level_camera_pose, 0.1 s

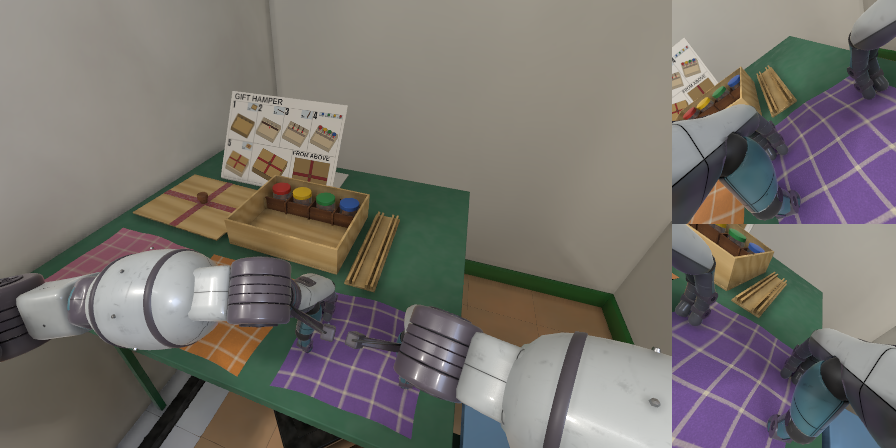R 145 555 323, 0 100 0, 37 0 93, 60, tips 22 21 153, 30 101 155, 6 102 154. L -33 555 390, 0 100 0, -37 0 -93, 58, tips 22 -22 153, 30 -99 155, 6 -102 154. Base. Camera 1376, 1 60 80, 100 -1 0
R536639331500600500537500593060t500500500i500500500m500500500 L492639348500600500463500407058t500500500i500500500m500500500 B500500500

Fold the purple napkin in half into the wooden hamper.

R536640331500600499537501593033t501516498i500488499m500493499 L492640348500600499463499407028t501481497i500513498m500509499
